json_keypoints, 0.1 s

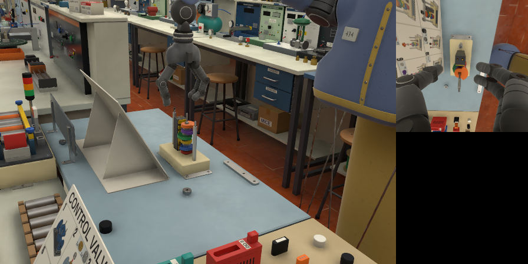R 661 -245 217, 0 0 -100, -100 3 0, 70, tips 0 -54 176, 15 38 167, -15 38 167. Base. Camera 1208 801 567, -47 -80 -37, -87 49 3
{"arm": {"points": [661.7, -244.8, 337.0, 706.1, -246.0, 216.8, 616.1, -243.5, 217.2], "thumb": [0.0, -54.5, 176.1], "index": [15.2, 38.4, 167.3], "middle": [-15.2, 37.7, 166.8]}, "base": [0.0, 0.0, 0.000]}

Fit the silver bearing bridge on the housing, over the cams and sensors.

{"arm": {"points": [654.4, -239.3, 341.5, 689.6, -240.4, 221.2, 617.7, -238.4, 221.7], "thumb": [0.0, -42.5, 168.7], "index": [15.2, 30.9, 160.0], "middle": [-15.2, 31.1, 159.8]}, "base": [0.0, 0.1, 0.000]}
